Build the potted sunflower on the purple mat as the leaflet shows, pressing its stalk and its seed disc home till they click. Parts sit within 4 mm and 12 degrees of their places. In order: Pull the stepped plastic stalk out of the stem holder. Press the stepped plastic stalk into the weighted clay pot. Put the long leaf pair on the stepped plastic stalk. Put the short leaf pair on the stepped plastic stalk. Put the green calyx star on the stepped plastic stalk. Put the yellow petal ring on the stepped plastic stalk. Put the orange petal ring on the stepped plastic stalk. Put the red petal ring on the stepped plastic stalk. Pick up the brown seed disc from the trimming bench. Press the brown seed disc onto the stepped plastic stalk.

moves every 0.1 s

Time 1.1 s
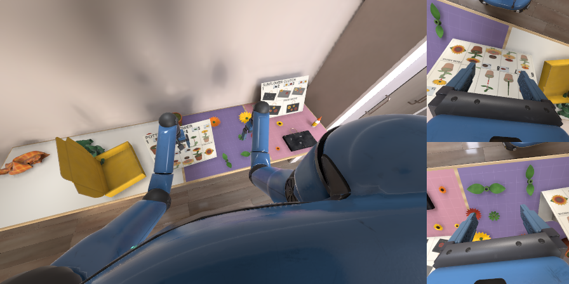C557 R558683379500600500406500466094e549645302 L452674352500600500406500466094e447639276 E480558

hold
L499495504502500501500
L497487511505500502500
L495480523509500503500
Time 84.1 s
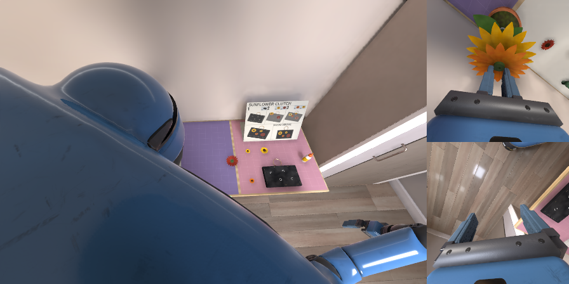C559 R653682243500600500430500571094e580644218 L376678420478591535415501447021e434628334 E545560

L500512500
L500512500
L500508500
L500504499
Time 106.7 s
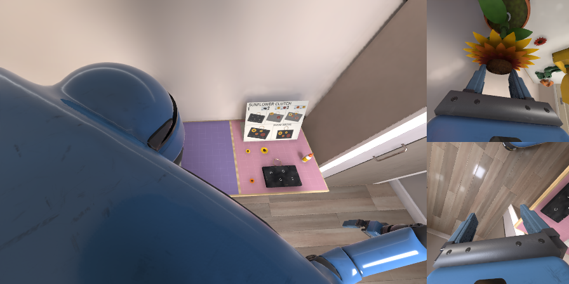C559 R653682243500600500430500571094e580644218 L375678419448574541438501421051e446638325 E545560

hold
hold
hold
hold
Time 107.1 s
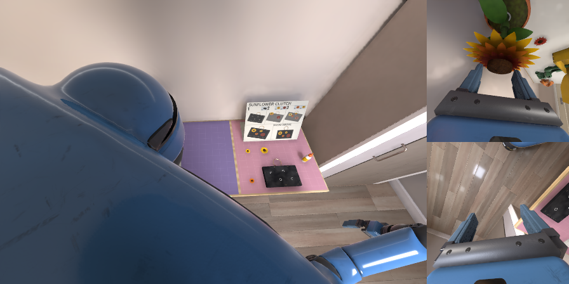C559 R653682243500600500430500571094e580644218 L375678419448574542438501421065e446638325 E545560

hold
hold
L502492497
L507483494500499499530
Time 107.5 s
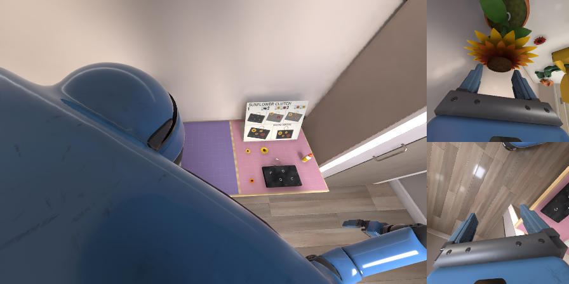C559 R653682243500600500430500571094e580644218 L376675418448575541439501421065e446639324 E545560

L514477491500498499500
L520474488499496499500
L527472485498494498500
L533472483497493497500
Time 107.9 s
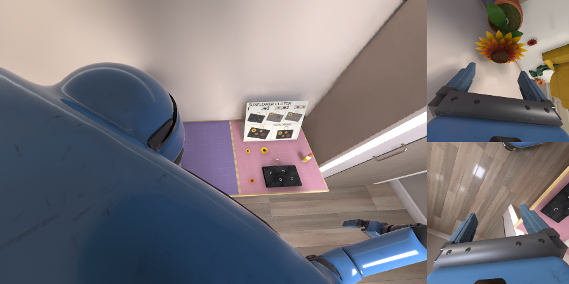C559 R653682243500600500430500571094e580644218 L386664412447577537444501417094e450641322 E545560

L535473483497492496500
L535476483497491496500
L531480485498493497500
L526483487499495498500
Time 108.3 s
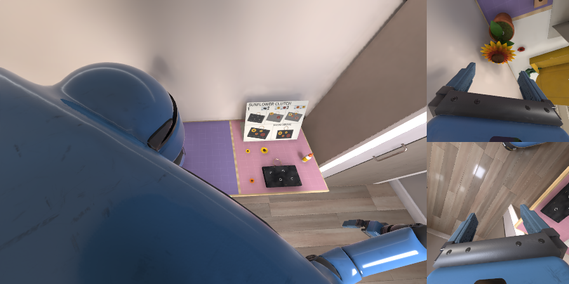C559 R653682243500600500430500571094e580644218 L401653405447580529453501412094e456643321 E545560

L518488491499496498500
L512493494
L505497497499499500500
L501500499499499500500
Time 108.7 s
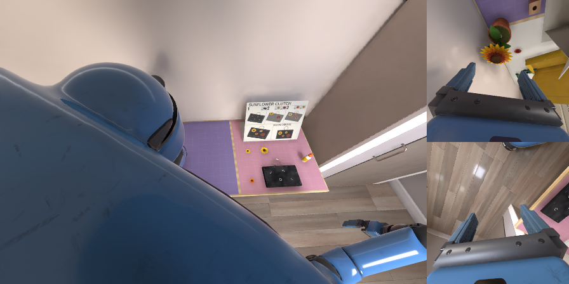C559 R653682243500600500430500571094e580644218 L405651403447581526456500410094e457643321 E545560

L500500501
hold
hold
hold
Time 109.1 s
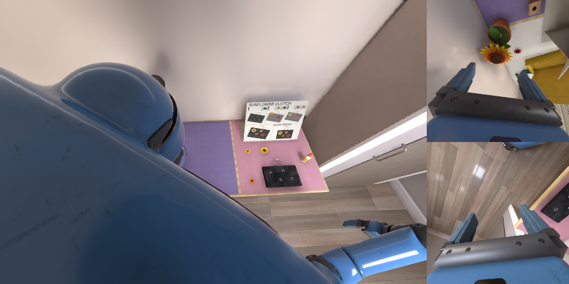C559 R653682243500600500430500571094e580644218 L405651403447581526457500410094e458643321 E545560

hold
hold
hold
hold
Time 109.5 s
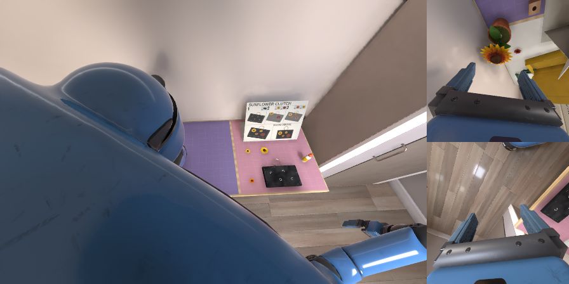C559 R653682243500600500430500571094e580644218 L405651403447581526457500410094e457643322 E545560

hold
hold
hold
hold
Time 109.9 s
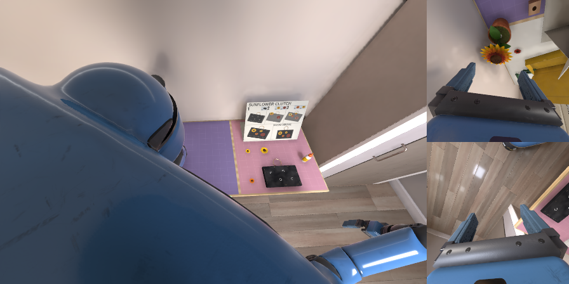C559 R653682243500600500430500571094e580644218 L405651403447581526457500410094e458643322 E545560

done
